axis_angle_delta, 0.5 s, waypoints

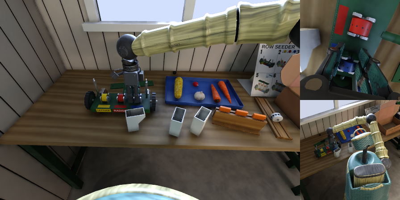R 545 283 85, 1 -1 -100, 94 35 0, 35. Base. Camera 128 31 495, 69 28 -67, 38 -93 0

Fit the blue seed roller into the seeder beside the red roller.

position: 0.0 0.0 -0.1; rotation: 0.90 0.45 0.00 0.5; gripper: 4.8
base: 0.0 0.0 -0.1
